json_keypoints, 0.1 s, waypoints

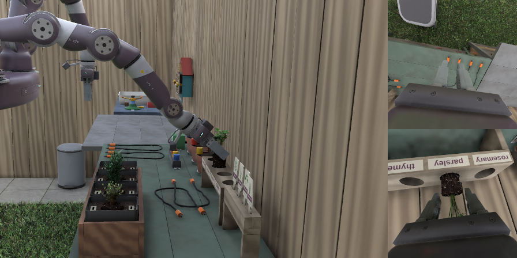R 741 -81 162, 75 12 -65, -15 99 0, 59. L 272 452 263, 0 0 -100, 0 100 0, 24. Base. Camera 454 -1405 495, 15 97 -19, 99 -14 4
{"right": {"points": [650.8, -95.4, 239.6, 746.9, -120.2, 161.4, 734.8, -42.1, 161.7]}, "left": {"points": [272.6, 451.8, 382.7, 272.5, 474.0, 262.8, 272.4, 430.2, 262.7]}, "base": [0.0, 0.0, 0.000]}

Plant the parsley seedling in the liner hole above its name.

{"right": {"points": [649.9, -95.8, 239.7, 746.2, -119.3, 162.1, 734.5, -43.8, 162.2]}, "left": {"points": [272.3, 451.1, 382.7, 272.2, 473.3, 262.8, 272.1, 429.5, 262.7]}, "base": [-0.1, 0.2, 0.000]}
